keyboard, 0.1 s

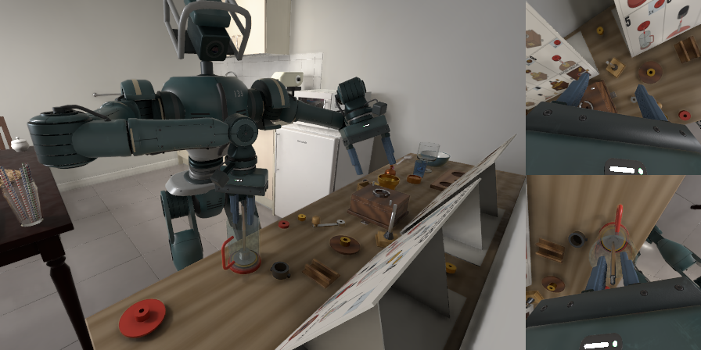R -46 317 526, 1 100 0, -98 1 20, 24. L 301 228 649, 31 88 -36, -95 29 -9, 80. Base. Camera 446, 0 37 93, 100 0 0

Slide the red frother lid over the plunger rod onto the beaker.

R> r2
